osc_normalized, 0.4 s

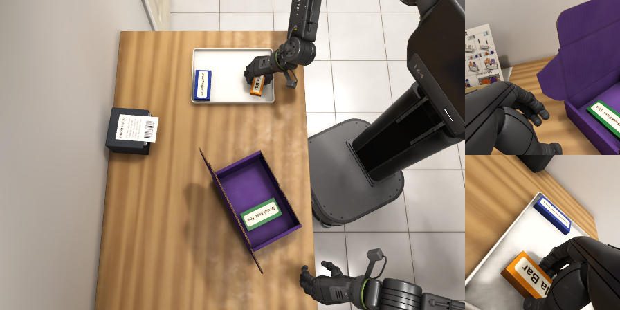R 367 -328 17, 0 0 -100, 84 -54 0, 31, tips 13 18 104, 18 63 106, 3 62 105, -10 60 102, -23 58 92. L 510 221 192, -6 -42 -90, -99 14 0, 32, tips 13 -17 105, 18 -61 105, 3 -62 105, -11 -62 102, -23 -63 92. Base. Camera 666 109 1056, -11 -24 -96, -90 43 0

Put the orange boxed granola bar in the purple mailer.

[0.024, -0.018, 0.134, 0.000, 0.000, 0.000, 0.60, 0.000, 0.000, 0.000, 0.000, 0.000, 0.000, 0.000, 0.000, 0.000, 0.000, 0.000, 0.000, 0.000, 0.000, 0.000, 0.000, 0.000, 0.000, 0.000, 0.000, 0.000, 0.22, 0.000, 0.000, 0.000, 0.000, 0.000, 0.000, 0.000, 0.000, 0.000, 0.000, 0.000, 0.000, 0.000, 0.000, 0.000, 0.000, 0.000, 0.000]
